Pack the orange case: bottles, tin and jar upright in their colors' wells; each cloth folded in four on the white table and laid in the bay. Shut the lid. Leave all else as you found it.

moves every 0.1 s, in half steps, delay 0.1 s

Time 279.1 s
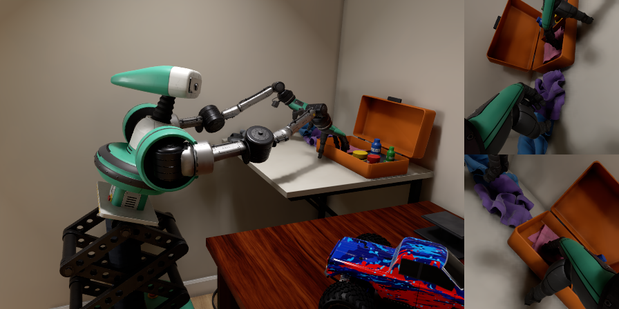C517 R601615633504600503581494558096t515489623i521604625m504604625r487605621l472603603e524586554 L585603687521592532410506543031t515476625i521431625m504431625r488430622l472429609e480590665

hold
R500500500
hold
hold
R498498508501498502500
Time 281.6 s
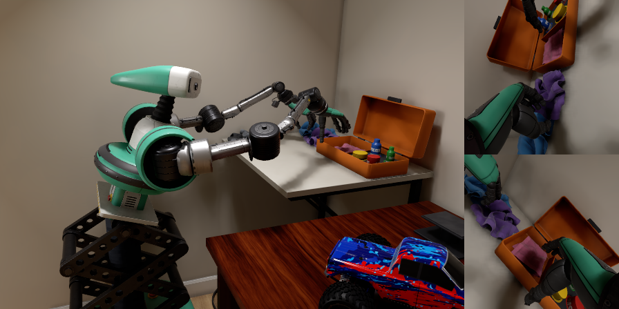C517 R600595628522597509577477560096t515489623i521604625m504604625r487605621l472603603e529578538 L585603687521592532410506543031t515476625i521431625m504431625r488430622l472429609e480590665

hold
hold
hold
hold
R498498497t500508501i500495501m500495500r500494500l501497501 L500498500500498500500t500502500i500498500m500498500r500498500l500498500
R496498491500498500500t500514501i500489501m500489500r500488500l501493504 L503498501500494500500
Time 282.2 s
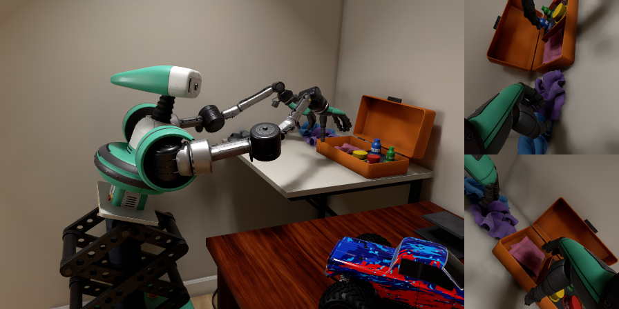C517 R600594627523597510576476560096t515490624i521604625m504604625r487605621l472603603e529579537 L585603687521592532410506543031t515476625i521431625m504431625r488430622l472429609e480590665

R496496483499494498500t500513500i500488500m500488500r500487500 L503500501500490500500
R496496479498492497500t500510500i500490500m500488500r500487500 L504502499502488499500
R494496473498490497500t500511500i500490500m500488500r500487500l500494503 L506504501502486499500
R493496467498488497500t500514500i500489500m500488500r500487500l500492503 L507506503500482500500
R493494464498488497500t500512500i500490500m500488500r500488500l500491502 L508508502500480500500
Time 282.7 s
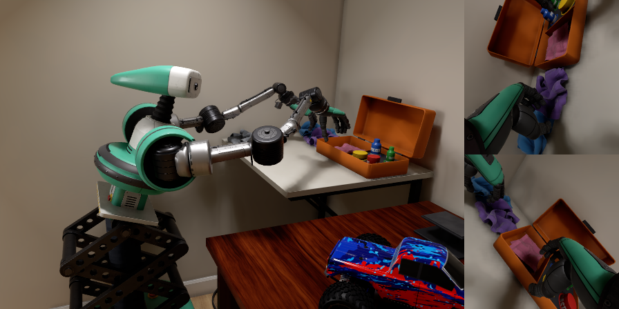C517 R599593621525596510570475566057t515511625i521584626m504584626r487582621l472592608e531580528 L587604688517592535405506531034t515478625i521429625m504429625r488429622l472427609e480590664

R493494464496488498500t500510500i500490500m500488500r500488500l500489501 L510510501500480500500
R491494465496488498500t500509500i500488500m500488500r500495500l500488500 L509512503499480498500
R491494465498486497500t500500499i500498500m500499500r500497500l500488500 L509512503501478497500
R491494465498486497500t500506499i500496499m500498499r500497500l500490500 L508516502502478499500
R493496464498488497500t500502500i500496500m500498500l500498500 L508518502500480500500
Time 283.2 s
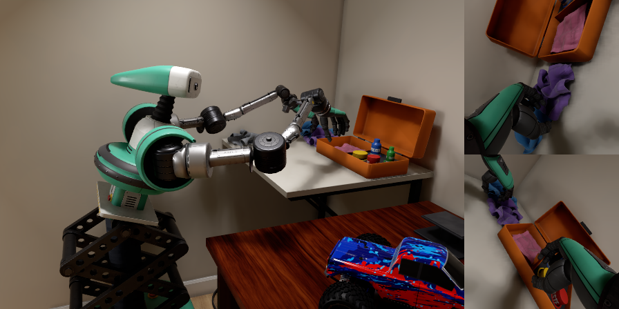C517 R597592611527596511561474575036t515521624i521573626m504573625r487571621l472574609e531582518 L589607689511592538401507512034t515478625i521429625m504429625r488429622l472427609e482591662

R493494464498488497500i500495500m500496500l500497500 L509522503499480498500
R491494465498488497500t500499500i500499500m499500500 L508524505501480497500
R491496472497490499500t500506499i500497499m500498499 L505526504502484499500
R495498477497492499500t500501500i500499500m500499500 L505522504502488499500
R496496483499494498500t500505500i500496500m500498500 L505516504499492498500
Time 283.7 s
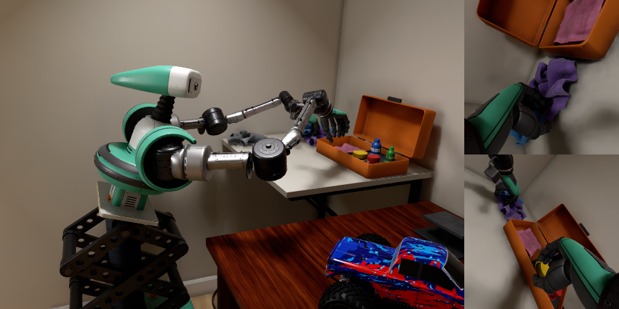C517 R596591603529595512553474581026t515527624i521567625m504568625r487569621l472571609e531584509 L591614690507592539400509496034t515478625i521429625m504429625r488429622l472427609e484592659

R496498491500496500500t500507498i500496499m500497499 L501510502499494498500
Rt500499500i500501500m500500501
Rm500501500
R500498500
L500500500
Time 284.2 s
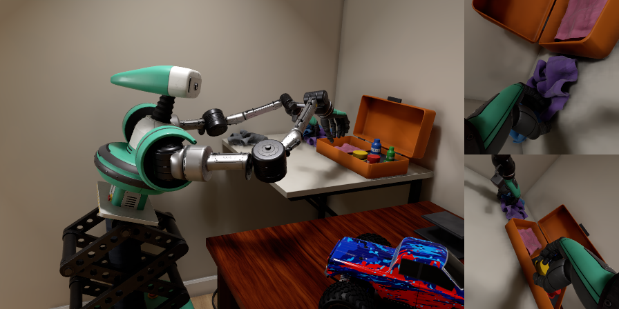C517 R595591602529595512551474582026t515526624i521568625m504568625r487569621l472571609e530584508 L591615690506592539401509494034t515478625i521429625m504429625r488429622l472427609e484593658

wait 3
L500500500
L499502503
L499502503
L498504501
hold
